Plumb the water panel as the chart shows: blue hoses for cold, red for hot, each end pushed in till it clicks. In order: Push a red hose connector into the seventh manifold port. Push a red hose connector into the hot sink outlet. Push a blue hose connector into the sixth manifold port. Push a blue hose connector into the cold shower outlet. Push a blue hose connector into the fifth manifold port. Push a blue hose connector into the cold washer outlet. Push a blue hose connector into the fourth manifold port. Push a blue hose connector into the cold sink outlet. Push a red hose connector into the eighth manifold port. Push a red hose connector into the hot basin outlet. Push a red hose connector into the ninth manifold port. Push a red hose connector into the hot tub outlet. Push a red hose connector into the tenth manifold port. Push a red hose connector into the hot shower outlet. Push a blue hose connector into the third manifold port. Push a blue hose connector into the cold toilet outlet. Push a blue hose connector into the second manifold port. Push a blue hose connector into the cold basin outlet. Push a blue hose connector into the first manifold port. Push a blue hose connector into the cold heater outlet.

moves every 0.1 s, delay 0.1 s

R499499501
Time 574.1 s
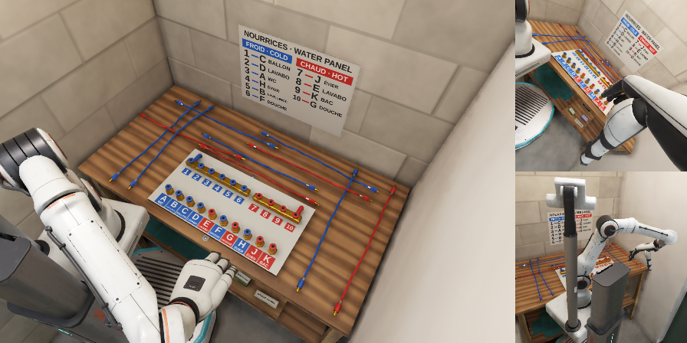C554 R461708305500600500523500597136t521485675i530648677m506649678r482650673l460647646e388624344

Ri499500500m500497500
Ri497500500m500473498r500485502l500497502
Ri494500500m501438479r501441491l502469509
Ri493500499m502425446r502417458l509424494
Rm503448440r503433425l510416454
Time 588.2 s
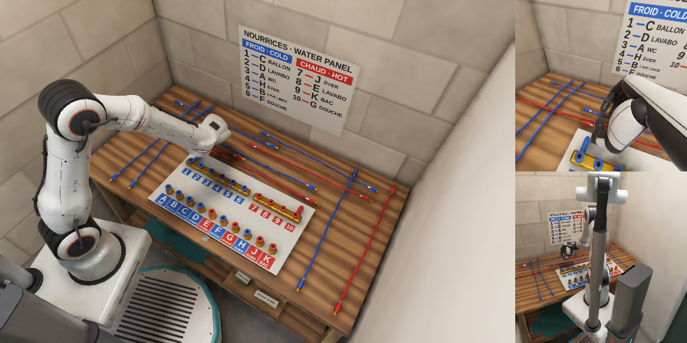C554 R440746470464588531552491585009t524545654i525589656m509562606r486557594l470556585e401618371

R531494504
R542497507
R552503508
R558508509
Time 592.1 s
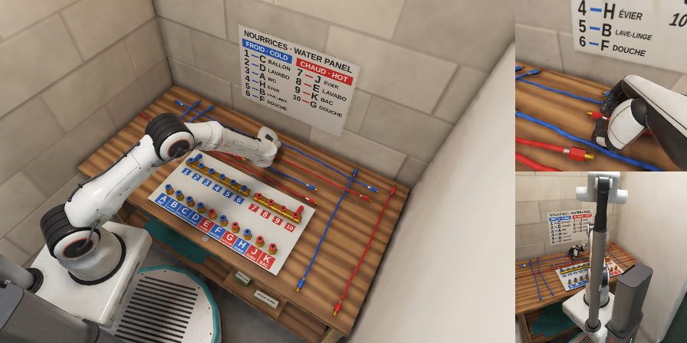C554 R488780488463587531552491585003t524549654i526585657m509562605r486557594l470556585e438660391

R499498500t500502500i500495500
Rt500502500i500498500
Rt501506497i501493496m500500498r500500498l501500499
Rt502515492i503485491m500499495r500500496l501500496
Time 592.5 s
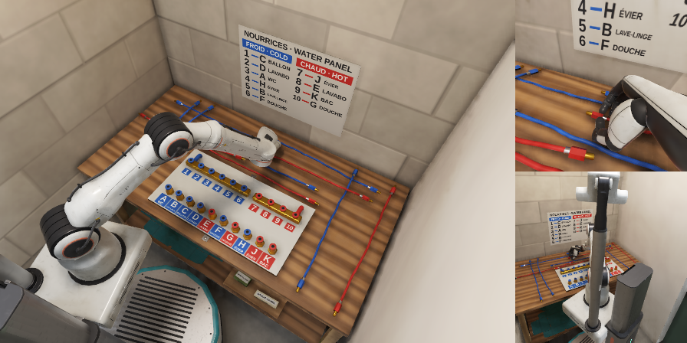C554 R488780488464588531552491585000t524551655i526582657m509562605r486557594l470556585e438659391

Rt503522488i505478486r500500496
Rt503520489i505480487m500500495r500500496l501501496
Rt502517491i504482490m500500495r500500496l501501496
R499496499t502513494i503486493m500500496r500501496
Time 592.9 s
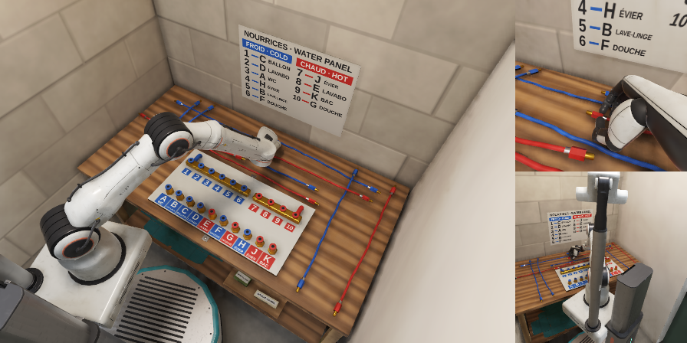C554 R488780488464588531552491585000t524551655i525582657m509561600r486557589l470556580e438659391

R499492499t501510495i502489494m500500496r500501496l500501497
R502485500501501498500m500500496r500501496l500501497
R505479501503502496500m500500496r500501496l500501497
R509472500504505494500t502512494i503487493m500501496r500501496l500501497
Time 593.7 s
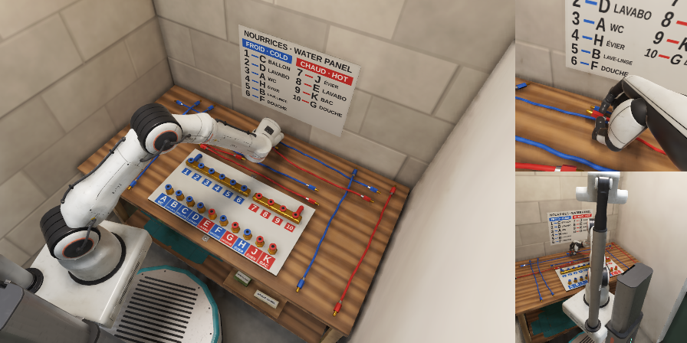C554 R494764488479588542558477578000t525551654i527581657m509563590r486559580l469559573e432647387

R491477484501507487500t502521489i502479487
R483481481499507487500t502522488i502478486
R478486478497506487500
R474490475494505486500
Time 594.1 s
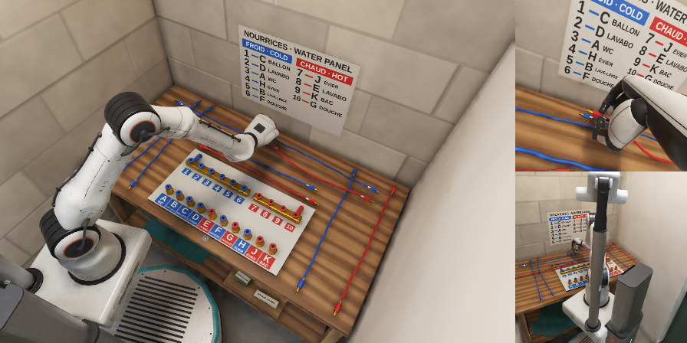C554 R493754482503589546561462569000t524552655i526581657m509564589r485560579l469559572e422634382

R474494473492504487500
R475497471490503486500
R478500469488504485500
R482501467485505485500
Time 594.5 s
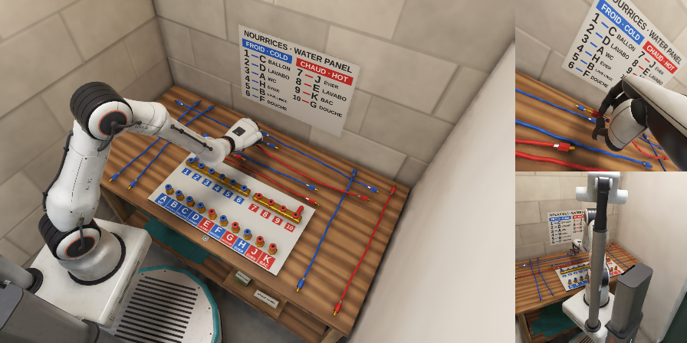C554 R484751469525590536557456569000t524552655i527581657m509564589r485561579l469559572e410624378

R487501465483505484500
R495501464481505483500
R502501462478506483500
R509500463476508484500
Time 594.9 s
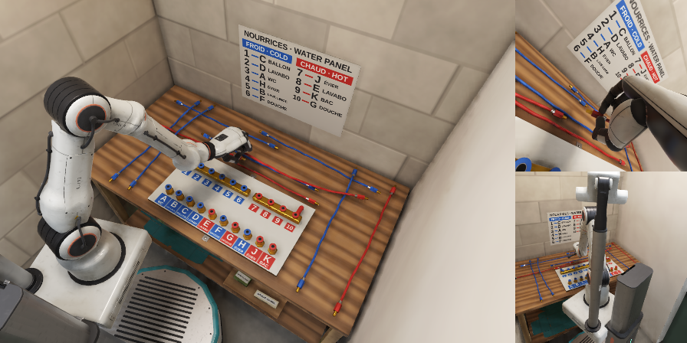C554 R481751452550586513552459575000t524552655i527581657m509564589r485561579l469559572e401620375

R514499463474509484500
R517498463472510485500
R519497462471512487500
R518499464472512490500
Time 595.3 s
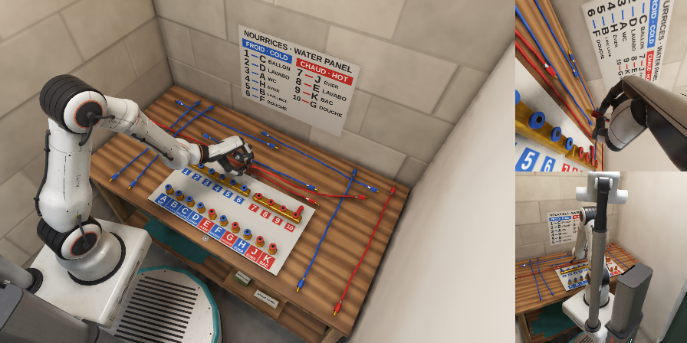C554 R488750434568570477554475580000t524552655i527581657m509564589r485561579l469559572e399620378

R516502468476510493500
R513505474482508495500
R509507481488506497500
R506507490493503498500
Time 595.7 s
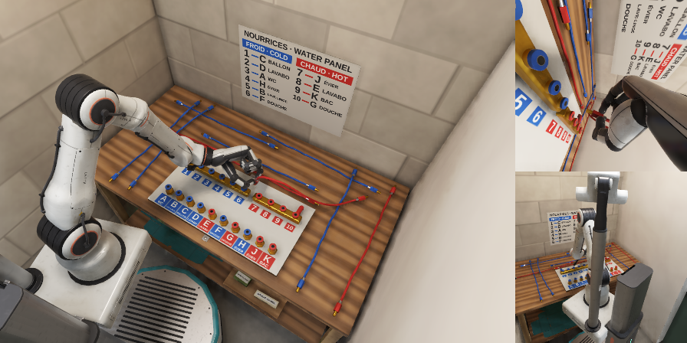C554 R495750418568549446564495577000t524552655i527581657m509564589r485561579l469559572e403625385

R504506495
hold
hold
hold
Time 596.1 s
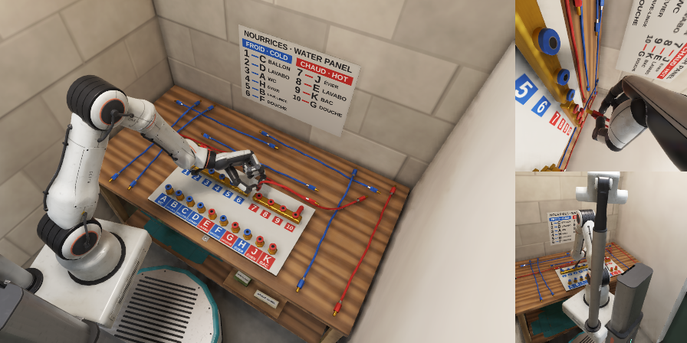C554 R497752415568545442566499575000t524552655i527581657m509564589r485561579l469559572e406628387

hold
Rt504522488i504477485
R500500499
hold
hold
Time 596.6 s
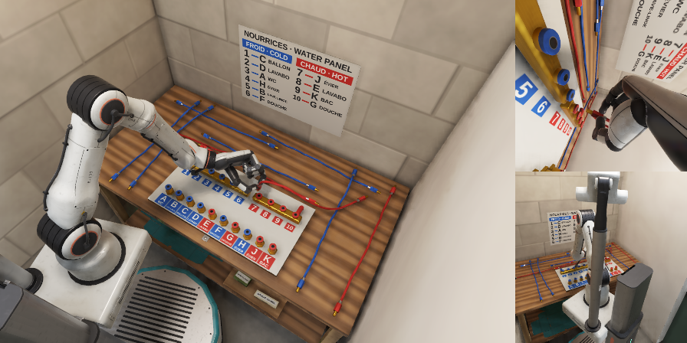C554 R497753415568545442566499575000t524552655i526581657m509564589r485561579l469559572e406628387

hold
R499501499498500498500
R499503500496500496500
R499506500493500493500
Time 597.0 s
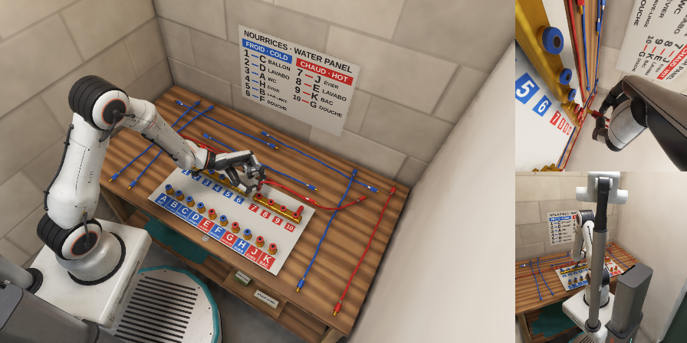C554 R497753415569542441566499575000t524552655i526581657m509564589r485561579l469559572e406628388

R498508500491500490500
R498508500492500491500
R498506500494500494500
hold
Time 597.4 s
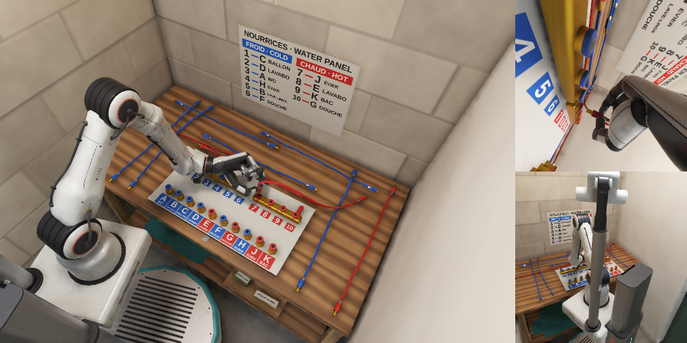C554 R497756415573527437566500575000t524552655i526581657m509564589r485561579l469559572e409636397

R499500499499500499500
hold
hold
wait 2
R500501499
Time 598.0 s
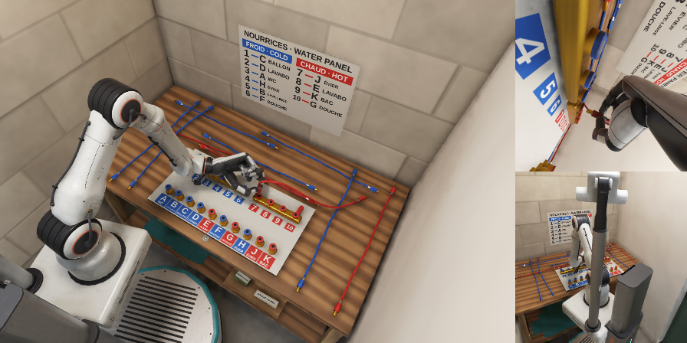C554 R497756415573525436566500576000t524552655i526581657m509564589r485561579l469559572e409638399

R500503499
R500506499
R499508499
R499507499
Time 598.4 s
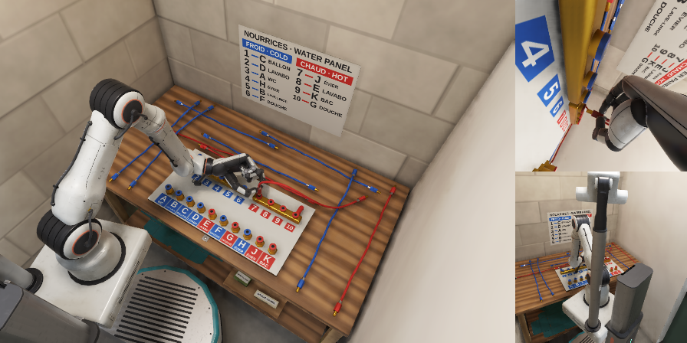C554 R497757415573525436566500575000t524552655i526581657m509564589r485561579l469559572e410640400

R500503500
R500502499
hold
hold
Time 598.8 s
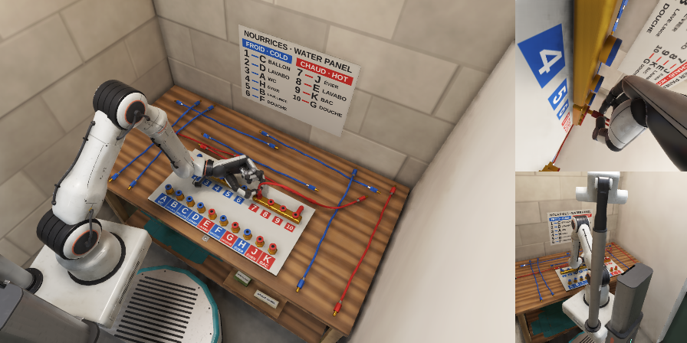C554 R497760415573525436566500576000t524552655i526581657m509564589r485561579l469559572e411641401

R499503499501500499500
R499506499502500497500
R499509499504500495500
R500509499506500494500
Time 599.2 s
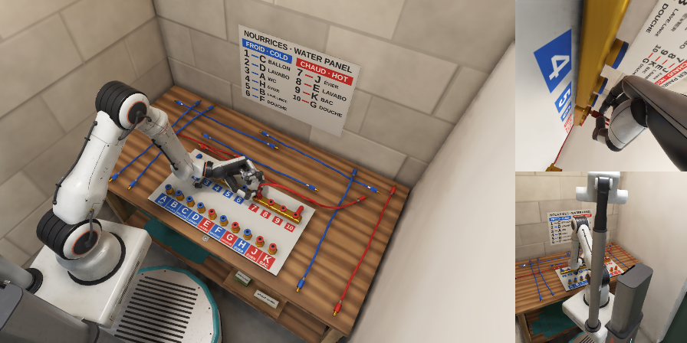C554 R497761415574524437565496576000t524551655i526581657m509564589r485561579l469559572e411643402

R500511499506500495500
R500513499504500497500
R501499500500500499500
hold
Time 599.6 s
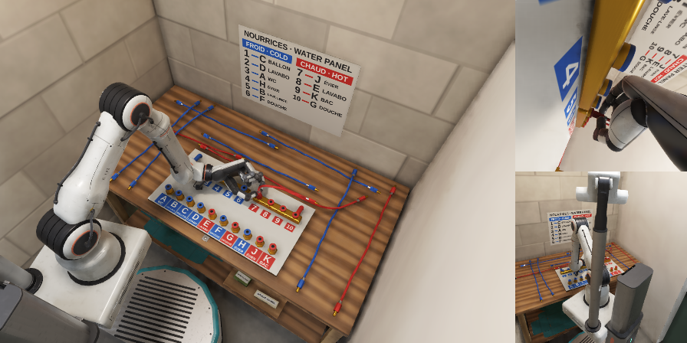C554 R497763415575526439565491576000t523552654i526581658m509564589r485561579l469559572e412645403

hold
hold
hold
Rt504520490i504479487
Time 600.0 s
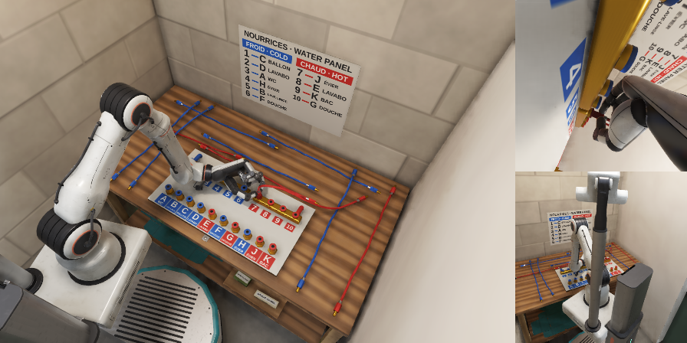C554 R496763415575525439565491576000t523552654i526581658m509564589r485561579l469559572e412645403

Rt502509496i502490495
R500498500t500499500i499500500
R500498500i499501500
Rt500498500i500502500
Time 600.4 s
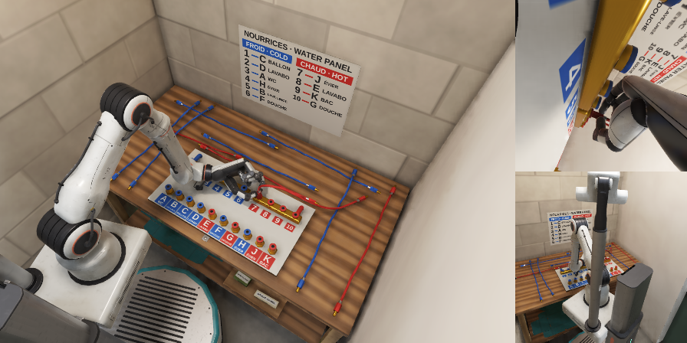C554 R497762415575525439565490576000t523551655i526581658m509564589r485561579l469559572e412646404

Rt500498500i500503500
Rt500496500i500504500
Rt500494500i499507499m500498507r500500504l501498505
Rt501497500i499505499m500499508r500498505
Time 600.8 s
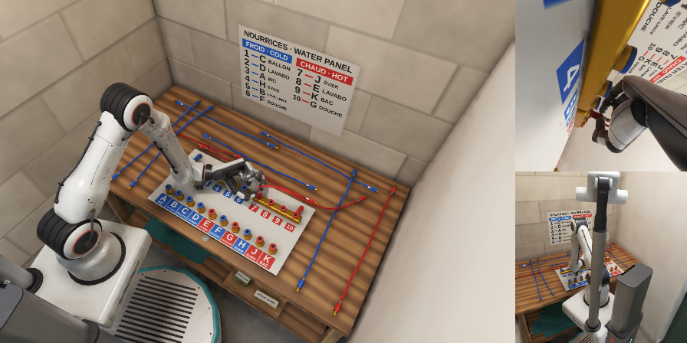C554 R497762415575524439565490576006t523547655i526585658m509564589r485561580l469559572e412646404

Rm500500508r500497510l501497508
Rt501500500m500500509r500499506l500499505
Rr500501505l500500504
R499500500i500499500m500500503r500500503l501500502
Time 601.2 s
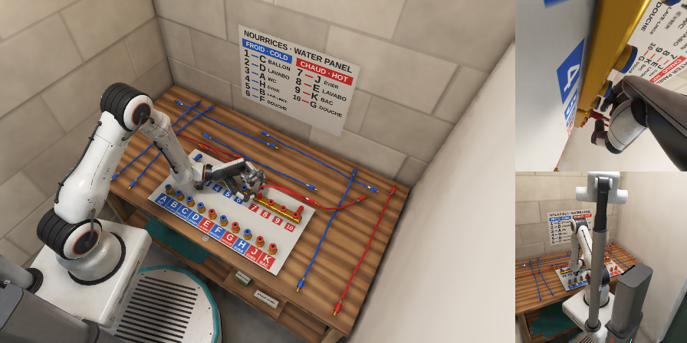C554 R497762415575524439565490576010t524545655i525589657m509562602r486558589l469556581e412646404

R498498501m500500502r500500503l501499503
R496496502r500499502l501500502
R494492504501501500500m500500502r500499502l501500502
R492488507502501500500
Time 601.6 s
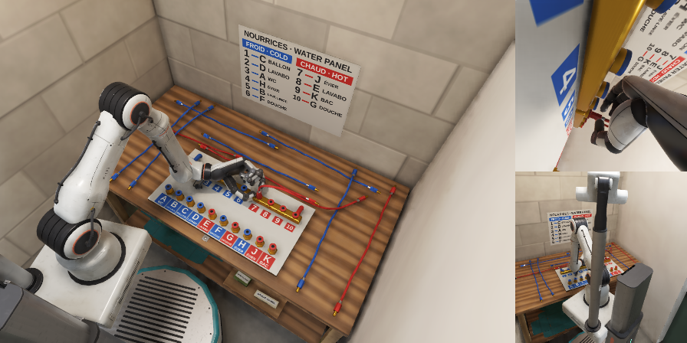C554 R496761416575525439565490575009t524545655i525589657m509562604r486558593l470556584e412645404

R490482512506502500500
R490477515512504500500
R494473517518507500500
R498472518524510500500
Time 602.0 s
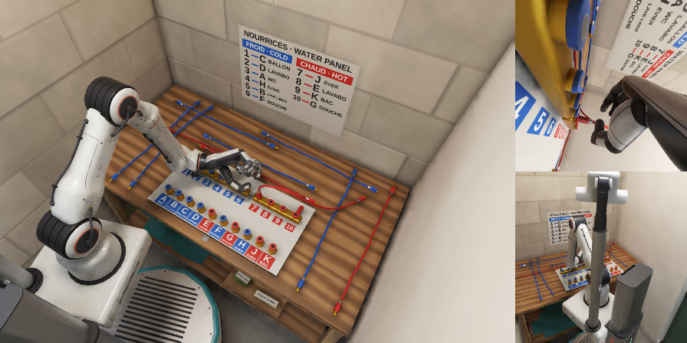C554 R491754422572533439568480570009t524545655i525589657m509562605r486557594l470556585e406639402

R503473520527511500500
R508475521528512500500
R513478521529513500500
R517482521529514500500
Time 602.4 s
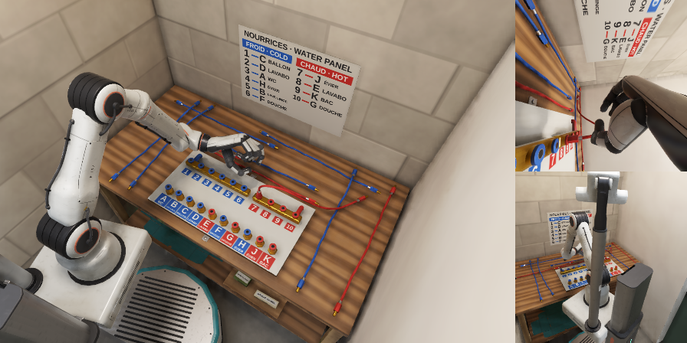C554 R493744431562558447579457544009t524545655i525589657m509562605r486557594l470556585e401632396

R521485521528514500500
R522489519527514500500
R522493516525513500500
R521495514522511500500
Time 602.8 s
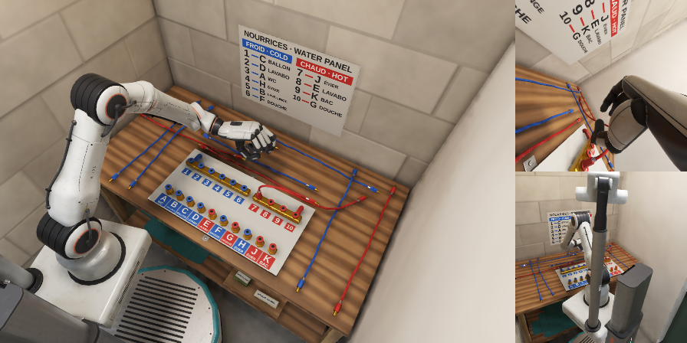C554 R501740442551578464585447504009t524545655i525589657m509562605r486557594l470556585e403632395

R517497511517508500500
R510498506511505499500
R505498503505503499500
hold
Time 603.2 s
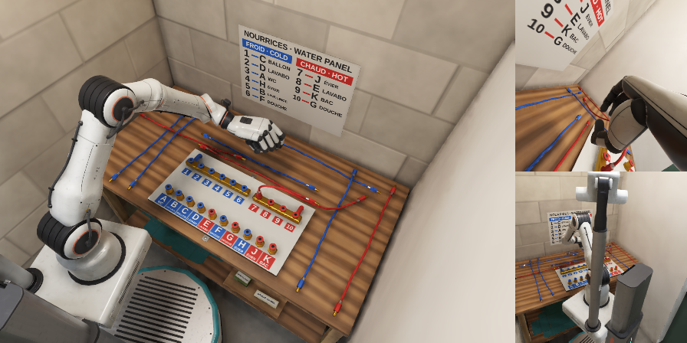C554 R508739447547585477584449482009t524545655i525589657m509562605r486557594l470556585e407634396

R500499499500500500500
hold
hold
hold
B499499500
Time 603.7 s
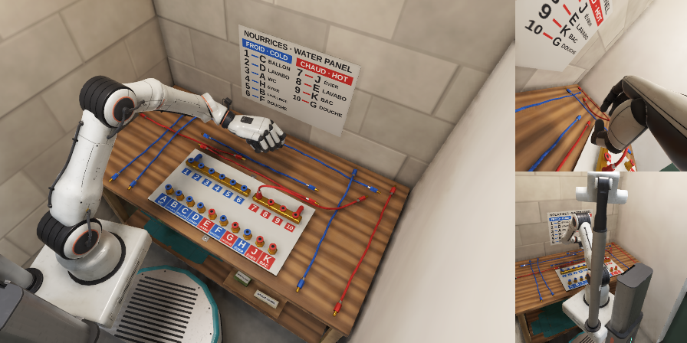C554 R508739447546585477584449482009t524545655i525589657m509562605r486557594l470556585e407634396

B496492500
B491481500
B485469500
B480459500
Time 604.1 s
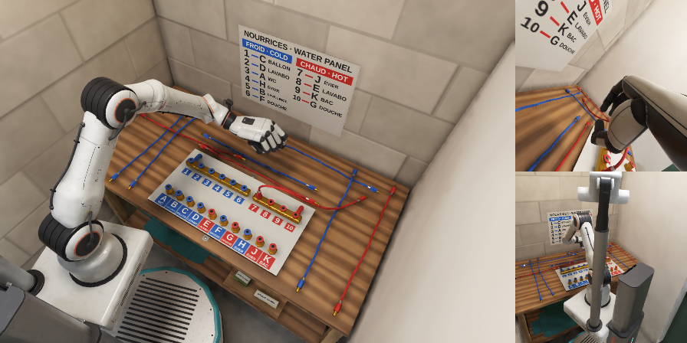C554 R511739445547585477584449482009t524545655i525589657m509562605r486557594l470556585e410634393

B476451500
R500500499 B473446499
B472444499
B474446500
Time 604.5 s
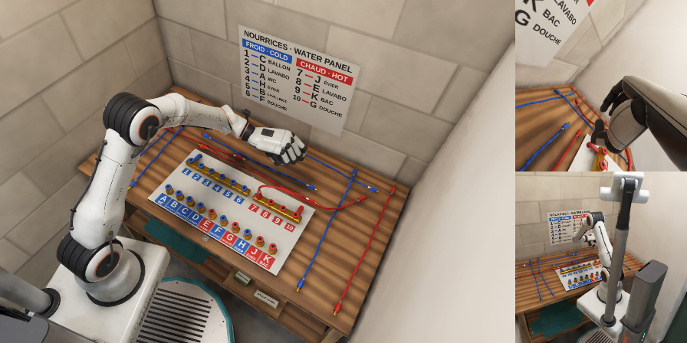C554 R529739430547585477584449482009t524545655i525589657m509562605r486557594l470556585e428634379

B476450500
B478455500
B481462500
B487473500
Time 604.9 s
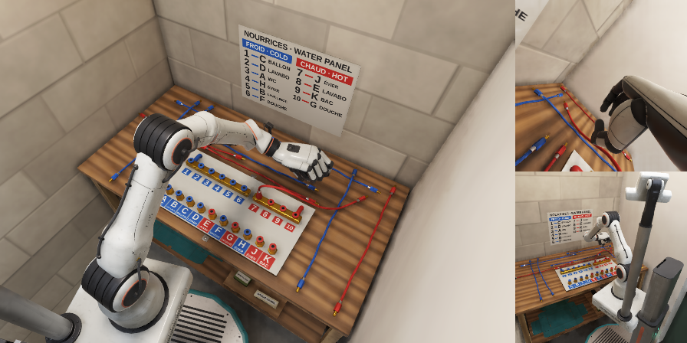C554 R548740414546586477584449482009t524545655i525589657m509562605r486557594l470556585e447634363

B493485499
hold
hold
hold
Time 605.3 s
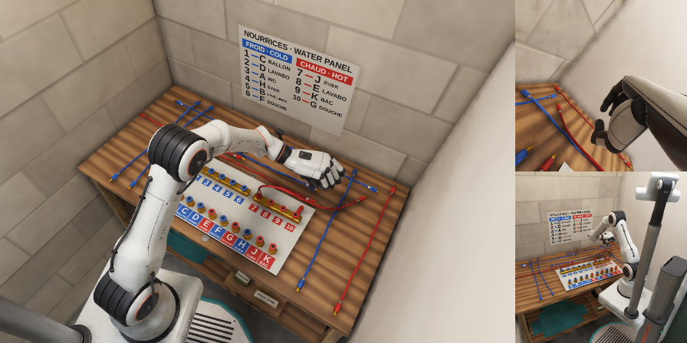C554 R555739408546586477584449482009t524545655i525589657m509562605r486557594l470556585e454634357

hold
hold
hold
hold
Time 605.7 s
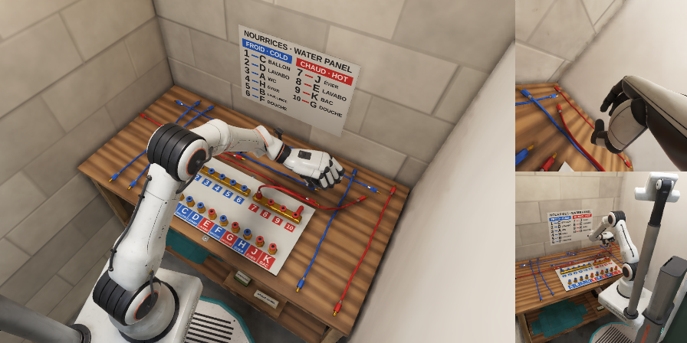C554 R555739409546585477584449482009t524545655i525589657m509562605r486557594l470556585e454634358

R504500501503502500500
R509502504508504501500
R516505507514508501500
R522508508519512501500
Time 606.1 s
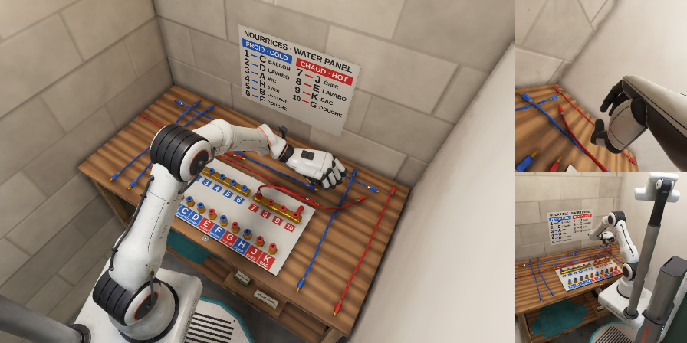C554 R558741410544588481584452474009t524545655i525589657m509562605r486557594l470556585e455635358

R529514509524516501500
R532520508527519501500
R534528504528521501500
R532534500526521501500
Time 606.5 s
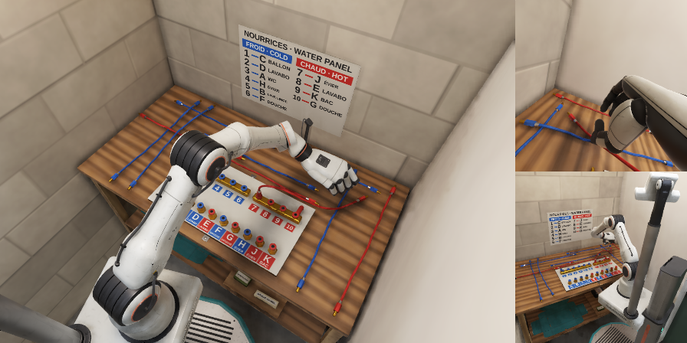C554 R570749416540591504573470438009t524545655i525589657m509562605r486557594l470556585e463644361

R529538496522520501500
R525538494518518501500
R519534495513514501500
R514526496508509500500
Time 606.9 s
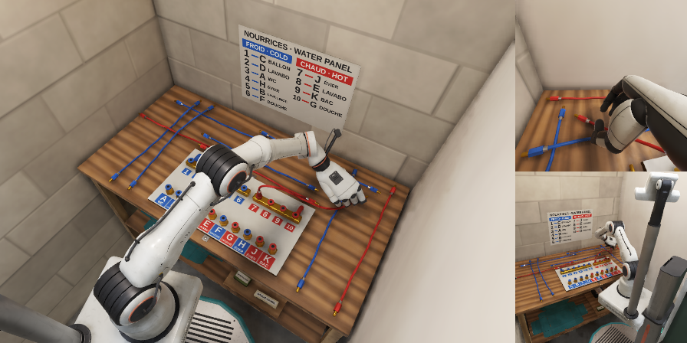C554 R583765416541589519551495414009t524545655i525589657m509562605r486557594l470556585e474658363

R509515499504504500500
R505507500
R501501500500500499500
hold
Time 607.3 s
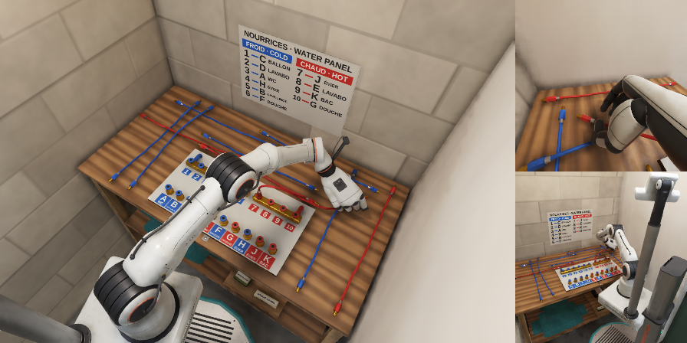C554 R587772416542588522545500411009t524545655i525589657m509562605r486557594l470556585e478667364

hold
R499499500
hold
hold
R502501500
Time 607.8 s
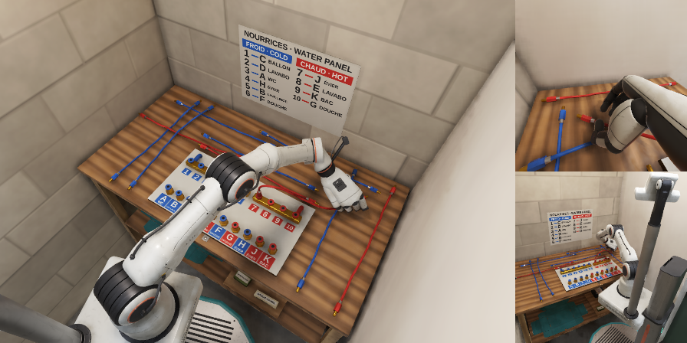C554 R587772416543588521545500411009t524545655i525589657m509562605r486557594l470556585e478667365

R505504502
R508508504
R510510506
R510512505
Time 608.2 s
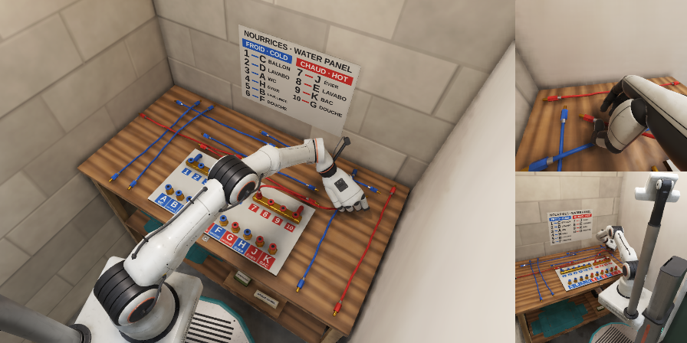C554 R589774417542588521545500411009t524545655i525589657m509562605r486557594l470556585e480672365

R508511504
R505508502
R502505501
hold
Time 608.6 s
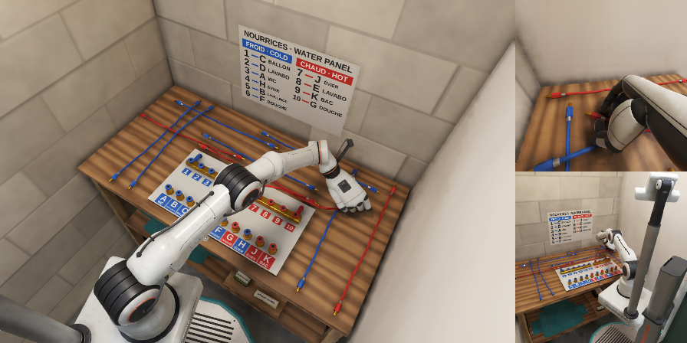C554 R593780419542588521545500411009t524545655i525589657m509562605r486557594l470556585e482681367

hold
hold
hold
hold
